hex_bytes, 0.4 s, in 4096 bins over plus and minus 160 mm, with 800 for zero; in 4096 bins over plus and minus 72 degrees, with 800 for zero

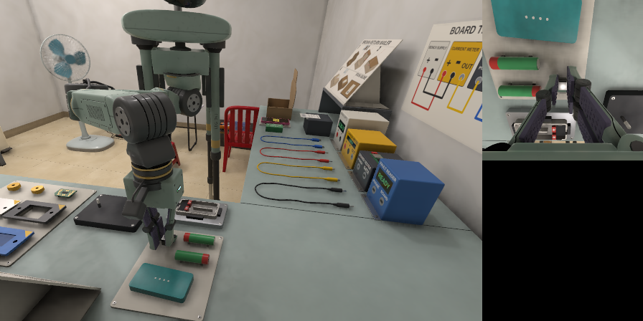R -138 359 336, 0 100 0, -99 0 11, 12. Base. Camera 1241, 2 47 88, 100 -5 0

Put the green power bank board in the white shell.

7ED8027A980080082AEEA800800800
